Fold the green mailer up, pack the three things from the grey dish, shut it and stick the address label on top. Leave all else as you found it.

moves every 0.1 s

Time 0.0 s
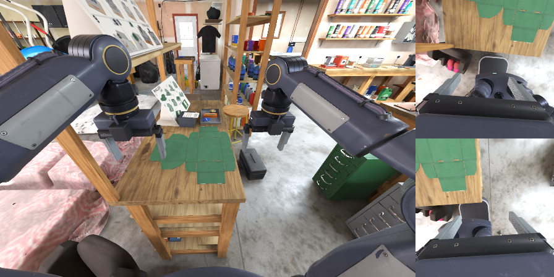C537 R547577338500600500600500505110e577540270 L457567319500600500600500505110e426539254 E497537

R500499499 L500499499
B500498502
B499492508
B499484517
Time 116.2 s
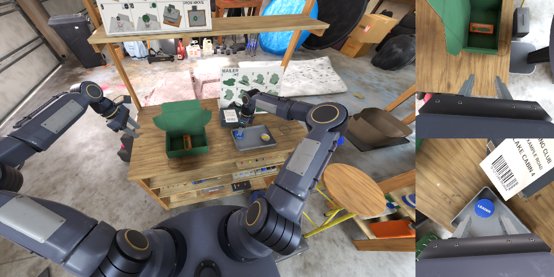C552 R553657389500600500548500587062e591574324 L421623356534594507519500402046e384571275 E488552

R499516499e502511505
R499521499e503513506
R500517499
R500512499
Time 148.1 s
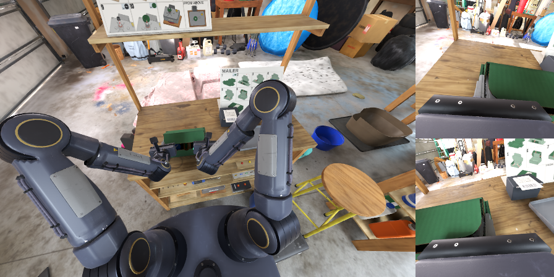C552 R497645368490541591599507508002e544555324 L448644361485540590598494519002e413558294 E488552

hold
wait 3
R500499499
hold
L500499497500500500520
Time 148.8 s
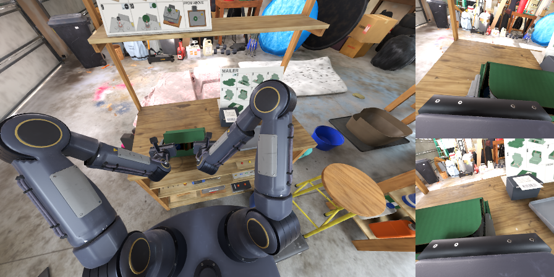C552 R497645367490541591599507508002e544555324 L448644361485540590598494519020e413558294 E488552

L500495483499502503500
L498489468497506508500
L496489471494507512500
L493492485492505514500
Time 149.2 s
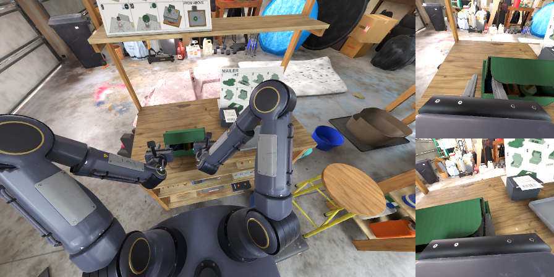C552 R497645368490541591599507508002e544555324 L447641352487543589599505512039e413551286 E488552

L492494495490504515500
L490493498489504515500
L490492498490504515500
L490492497490504515500
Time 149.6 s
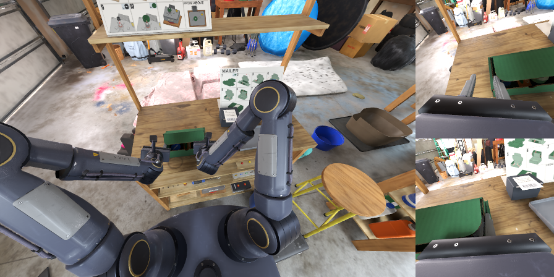C552 R497645368490541591599507508002e544555324 L443638351482552583596528504040e417544276 E488552

L489493498489504515500
L489493498489504515500
L490493498490504516500
L491492498490504516522
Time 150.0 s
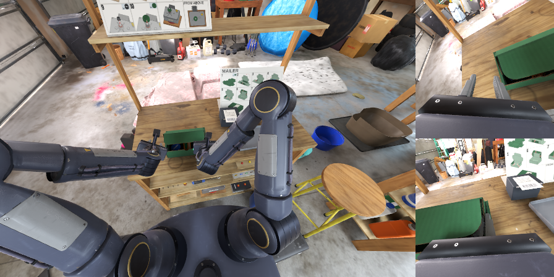C552 R497645368490541591599507508002e544555324 L439636350474560576587548492040e420540270 E488552

L493492499490504515500
L496492499489505513500
L502490501489509508500
L507486503488512503500
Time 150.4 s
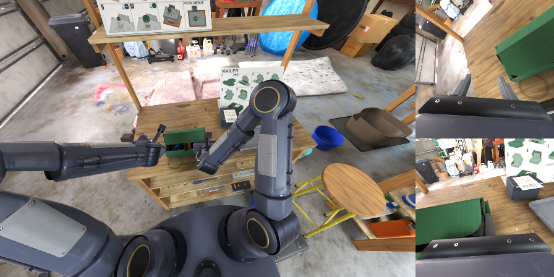C552 R497645367490541591599507508002e544555324 L437632350469566568576560476062e422538266 E488552

L512484504488514500500
L517484506488515498500
L518484507488515498500
L518484506489514498500
